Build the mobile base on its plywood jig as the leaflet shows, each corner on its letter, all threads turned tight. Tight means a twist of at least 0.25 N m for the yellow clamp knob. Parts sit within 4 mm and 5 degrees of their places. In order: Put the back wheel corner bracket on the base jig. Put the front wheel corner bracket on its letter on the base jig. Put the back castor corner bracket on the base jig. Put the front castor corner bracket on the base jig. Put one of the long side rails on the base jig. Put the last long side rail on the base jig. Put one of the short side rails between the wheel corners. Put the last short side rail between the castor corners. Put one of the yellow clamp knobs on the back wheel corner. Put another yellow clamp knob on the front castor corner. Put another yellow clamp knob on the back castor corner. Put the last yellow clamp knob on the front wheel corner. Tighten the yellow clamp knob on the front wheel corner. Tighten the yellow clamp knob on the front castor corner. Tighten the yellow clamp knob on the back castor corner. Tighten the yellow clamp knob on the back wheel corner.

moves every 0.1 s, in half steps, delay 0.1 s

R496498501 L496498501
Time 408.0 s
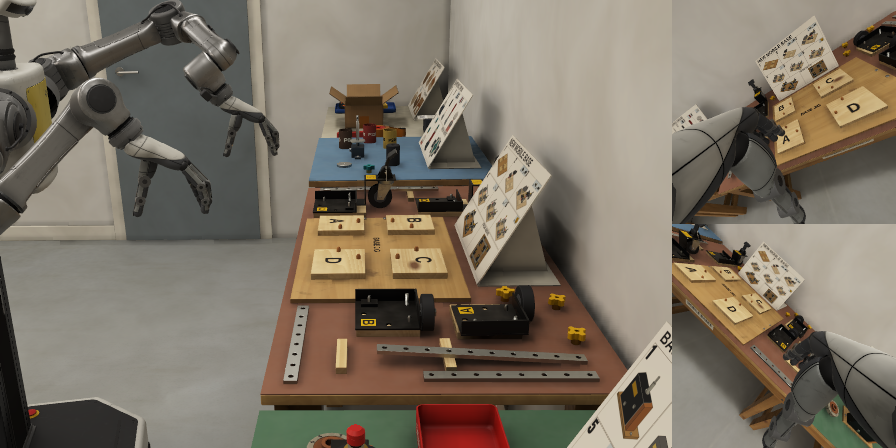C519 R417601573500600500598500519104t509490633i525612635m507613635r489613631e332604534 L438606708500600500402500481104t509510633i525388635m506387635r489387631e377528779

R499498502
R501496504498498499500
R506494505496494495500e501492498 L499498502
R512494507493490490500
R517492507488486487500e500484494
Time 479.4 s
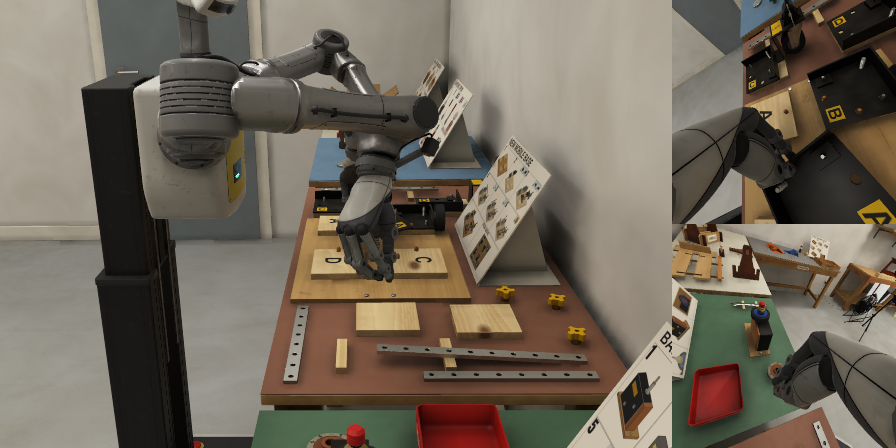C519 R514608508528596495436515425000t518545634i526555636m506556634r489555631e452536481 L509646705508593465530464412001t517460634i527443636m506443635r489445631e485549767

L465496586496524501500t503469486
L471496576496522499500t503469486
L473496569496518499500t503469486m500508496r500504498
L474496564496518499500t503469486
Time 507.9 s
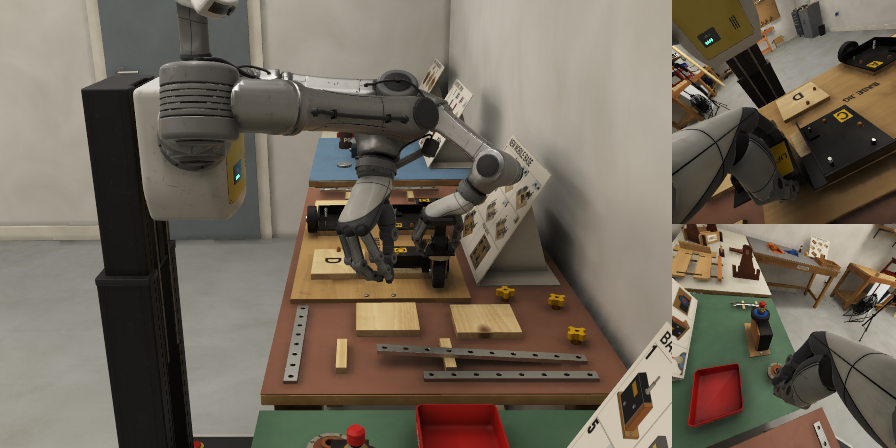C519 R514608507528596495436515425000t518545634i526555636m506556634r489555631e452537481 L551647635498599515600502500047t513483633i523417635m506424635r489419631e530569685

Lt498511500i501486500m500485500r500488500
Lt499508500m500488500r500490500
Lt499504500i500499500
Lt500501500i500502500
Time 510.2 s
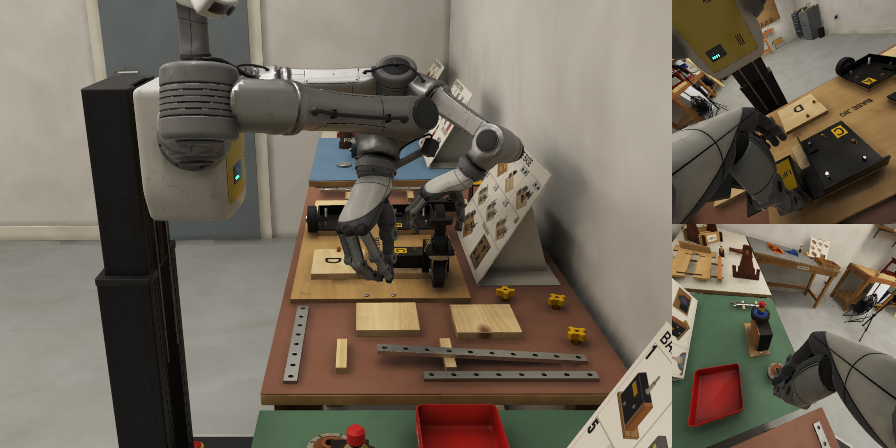C519 R514608507528596495436515425000t518545634i526555636m506556634r489555631e452537481 L551635639499599516600501500082t511498633i525400635m506400635r489400631e530560690

L497496503
L500488508499496498500
L503480516499490498500
L507478529498482499500
L512482538497474497500
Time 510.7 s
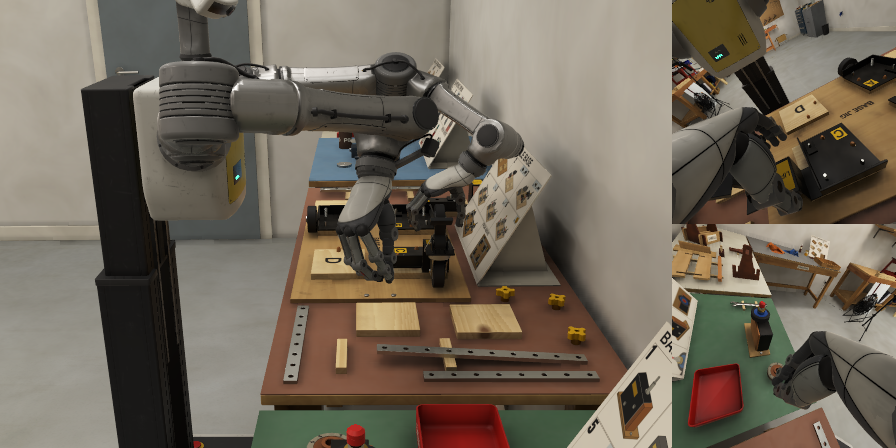C519 R514608507528596495436515425000t518545634i526555636m506556634r489555631e452537481 L552632641499599515600500506082t511498633i525400635m506400635r489400631e529559695

L516488545496470495500
L516492545497470497500
L513494544497470497500
L513494544497470497500
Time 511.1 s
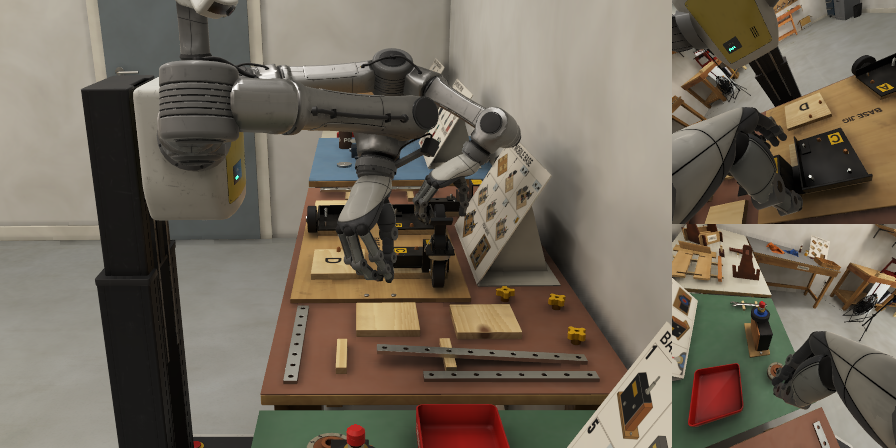C519 R514608508528596495436515425000t518545634i526555636m506556634r489555631e452537481 L556630650498599513596498528082t511498633i525400635m506400635r489400631e528558706

L513496544497470497500
L514498546497470497500
L516498545497468497500
L517496549497466497500
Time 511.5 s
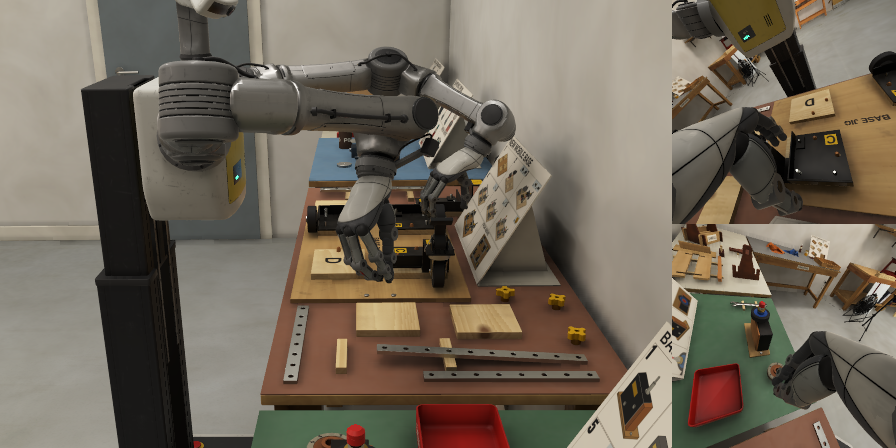C519 R514608507528596495436515425000t518545634i526555636m506556634r489555631e451537481 L559630658498599511589497546082t511498633i525400635m506400635r489400631e526558714

L521498561497460497500e479500554
L527500573496450495500e470498568
L528498579496446495500
L526498578494448495500
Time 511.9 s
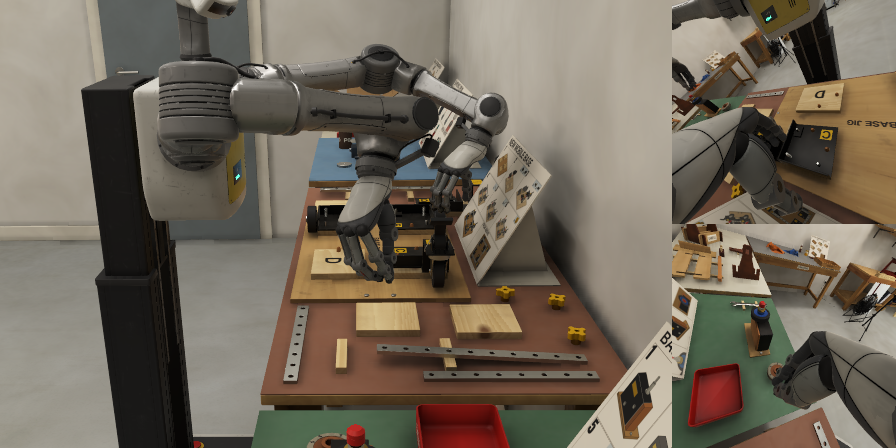C519 R514608507528596495436515425000t518545634i526555636m506556634r489555631e451537481 L565630672497600508566496575082t511498633i525400635m506400635r489400631e519557731

L523498568495454497500
L520500559497460497500
L520500552498462499500
L518502551498464499500
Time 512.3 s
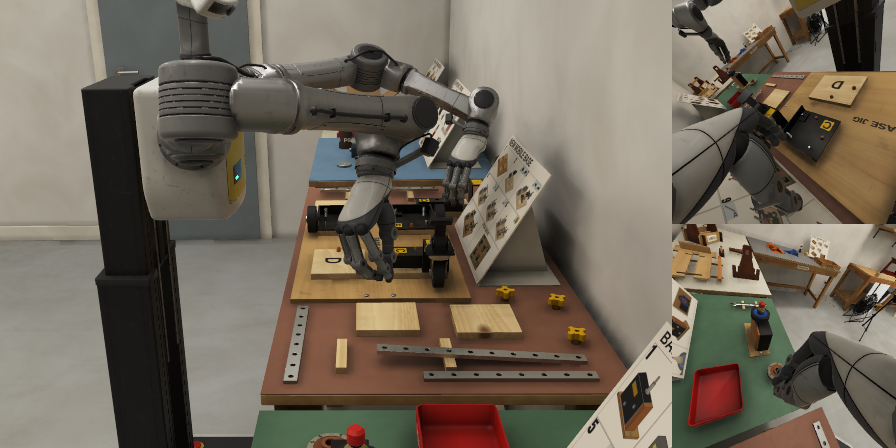C519 R514608508528596495436515425000t518545634i526555636m506556634r489555631e451537481 L570630683497600505543497590082t511498633i525400635m506400635r489400631e514558740

L518504553498464499500
L518506551498464499500
L518512551498464499500
L517518549498466499500
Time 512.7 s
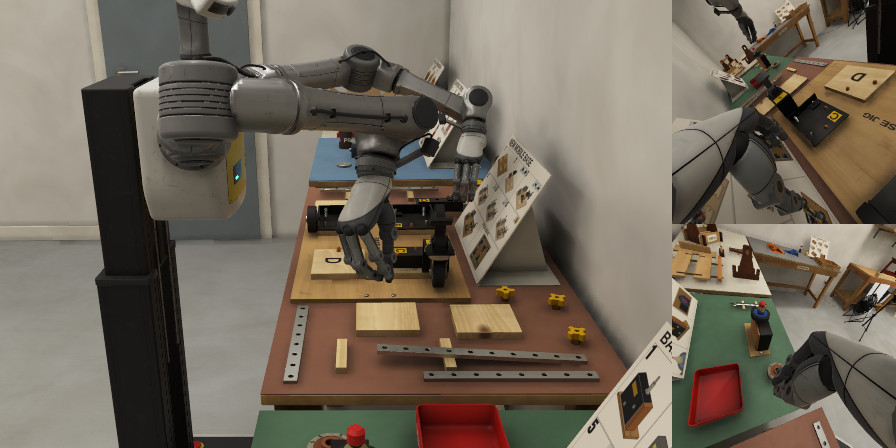C519 R514608508528596495436515425000t518545634i526555636m506556634r489555631e451537481 L574631694496600502518499598082t511498633i525400635m506400635r489400631e509559747

L511526536498474499500
L506526521498486499500
L500520508499494498500
hold
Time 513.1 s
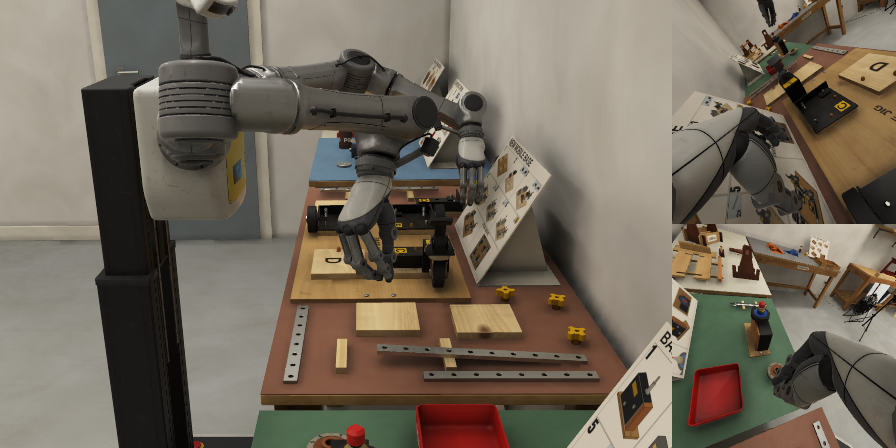C519 R514608508528596495436515425000t518545634i526555636m506556634r489555631e451537481 L577636700496600500503501600082t511498633i525400635m506400635r489400631e506562751

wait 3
L498498501
hold
L498498499
L499498498
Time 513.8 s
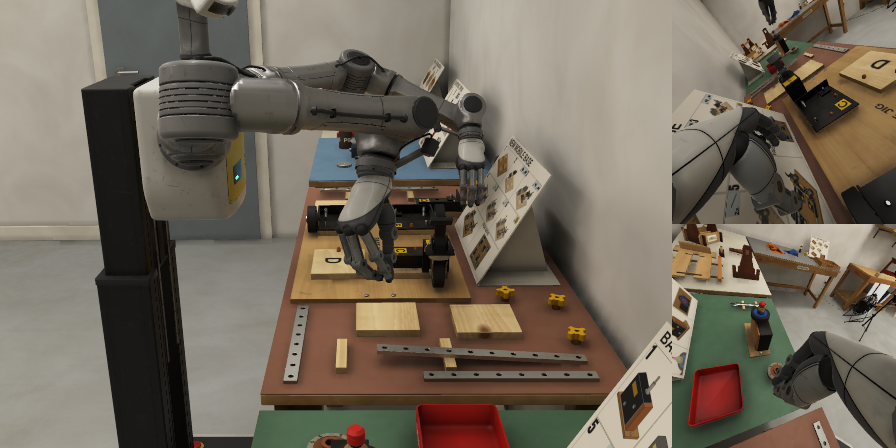C519 R514608508528596495436514425000t518545634i526555636m506556634r489555631e452537481 L577637700497600500502500600082t511498633i525400635m506400635r489400631e505563752

hold
hold
hold
B500503500
B500512500
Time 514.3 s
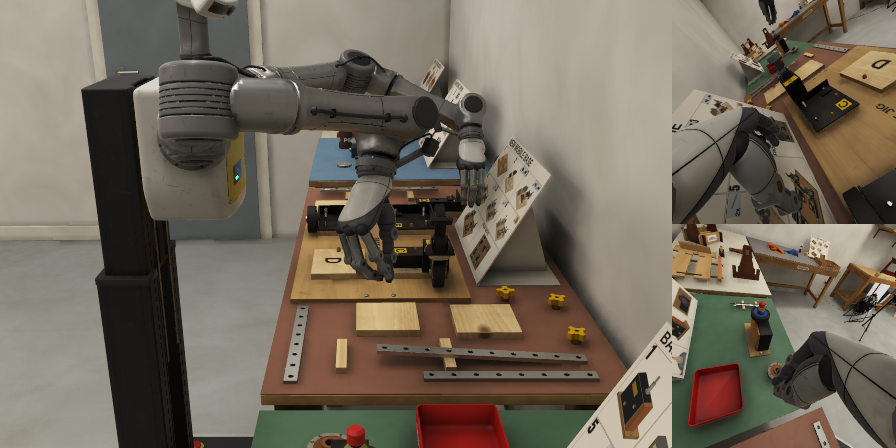C519 R514608508528596495436515425000t518545634i526555636m506556634r489555631e452537481 L577637700497600500502500600082t511498633i525400635m506400635r489400631e505563752

B500525500
B500538500
B499548500
B499557500
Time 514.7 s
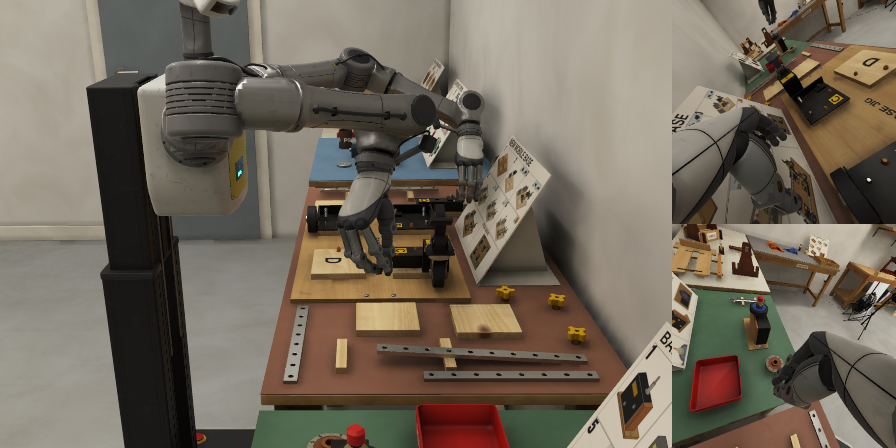C519 R514608518528596495436515425000t518545634i526555636m506556634r489555631e452537490 L577637711497600500502500600082t511498633i525400635m506400635r489400631e506563760

B499563500
B499567500
B499567500
B500565500
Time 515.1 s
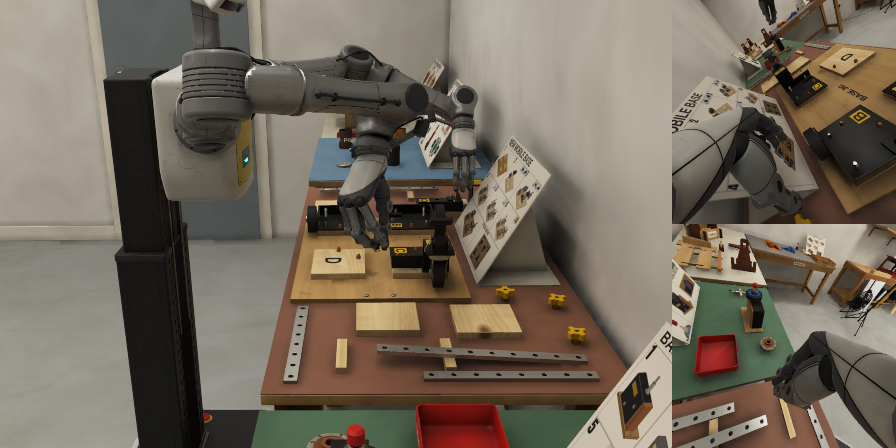C519 R514608549528596495436515425000t518545634i526555636m506556634r489555631e452537522 L578637741497600500502500600082t511498633i525400635m506400635r489400631e506563793

B500559500
B499551500
B499540500
B500528501
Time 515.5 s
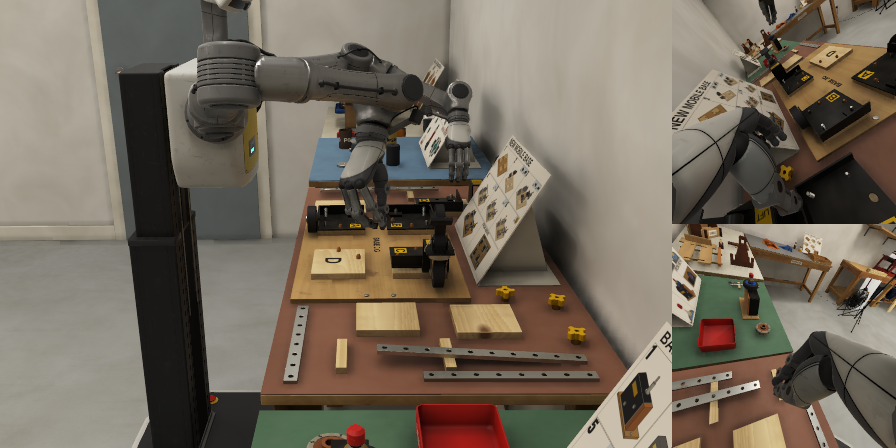C519 R515607570527596494436514425000t518545634i526555636m506556634r489555631e452537540 L578637762497600499502501600082t511498633i525400635m506400635r489400631e506563810

B500515501
hold
hold
hold
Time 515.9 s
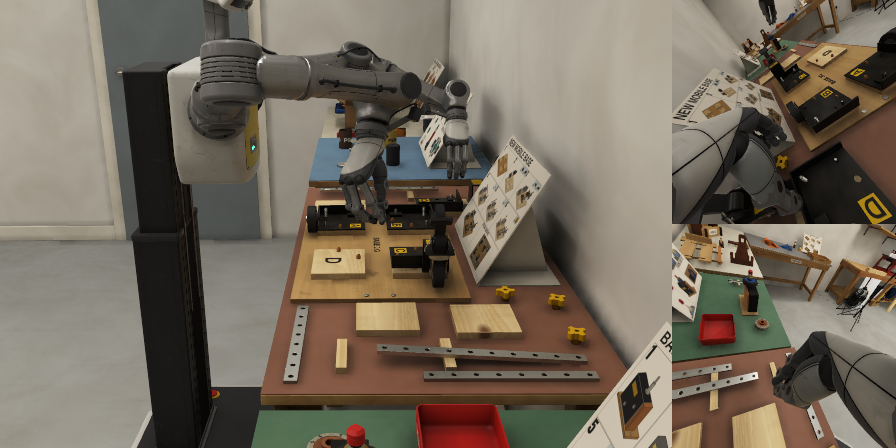C519 R515608574528596495436514425000t518545634i526555636m506556634r489555631e452537548 L578637767497600500502500600082t511498633i525400635m506400635r489400631e506563818

hold
hold
L510500505
L524498503
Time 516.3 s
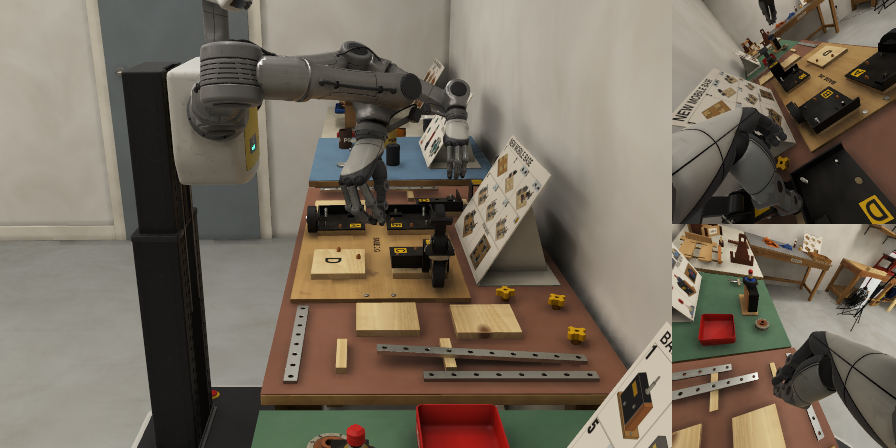C519 R515608574528596495436514425000t518545634i526555636m506556634r489555631e452537548 L578637767497600500502500600082t511498633i525400635m506400635r489400631e506563818

L547498502
L562500506
L558500505
L541500504500500500500
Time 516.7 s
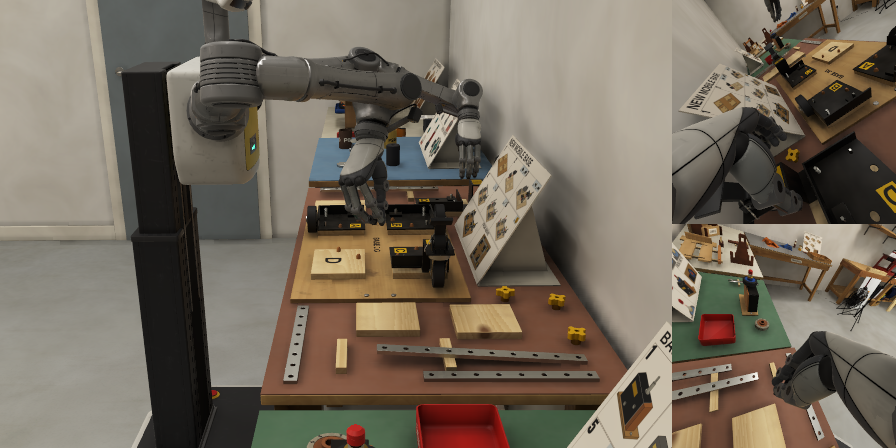C519 R515608574528596495436514425000t518545634i526555636m506556634r489555631e452537548 L589637768497600499502501600082t511498633i525400635m506400635r489400631e512566811

L518498503
hold
L496496501
hold
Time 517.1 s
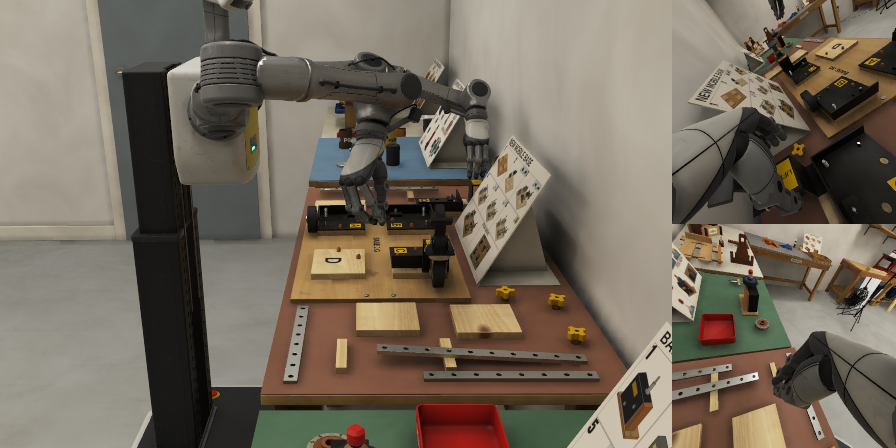C519 R515608574528596495436515425000t518545634i526555636m506556634r489555631e452537548 L592637768496600499502501600082t511498633i525400635m506400635r489400631e516570805

hold
hold
L502506499
L504516499
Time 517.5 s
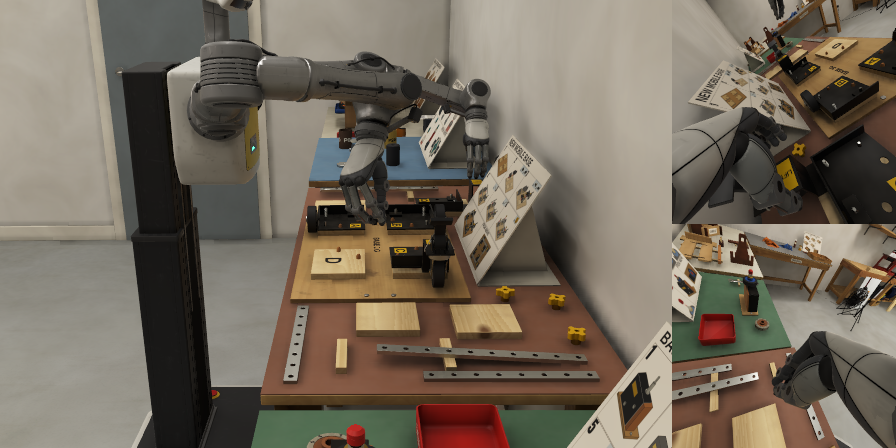C519 R515608574528596495436515425000t518545634i526555636m506556634r489555631e452537548 L593637768497600500502501600082t511498633i525400635m506400635r489400631e516569805

L508528500
L510534499502500499500
L510536497
L508534500
